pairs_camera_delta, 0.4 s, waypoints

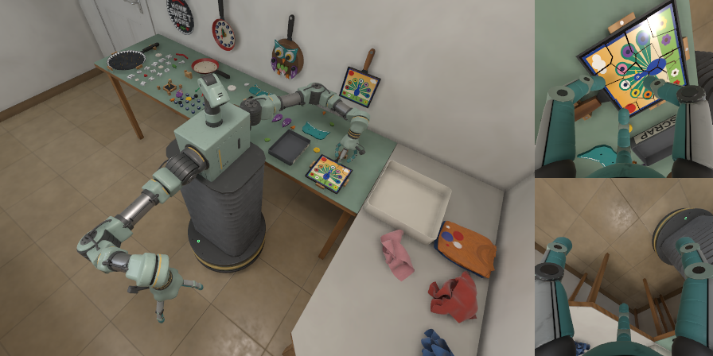R -303 374 855, -5 59 80, 30 -76 58, 142, tips 0 -82 147, 71 41 147, -71 41 147. L 395 -100 1390, -17 72 68, -52 52 -68, 59, tips 0 38 147, 32 -19 147, -32 -19 147. Base. Camera 1128, 5 -60 -80

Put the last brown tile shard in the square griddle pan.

R: position x=-1 y=-1 z=+0 rotation rx=-0.2 ry=-0.6 rz=+0.4 index index_x=+0 index_y=+0 index_z=+0 middle middle_x=+0 middle_y=+0 middle_z=+0 | L: position x=-69 y=-33 z=-7 rotation rx=+2.4 ry=+7.7 rz=-6.1 grip=+4 thumb thumb_x=+0 thumb_y=+1 thumb_z=+0 index index_x=+2 index_y=-1 index_z=+0 middle middle_x=-2 middle_y=-1 middle_z=+0 | base forward=+0 left=+0 turn_left=+0.0
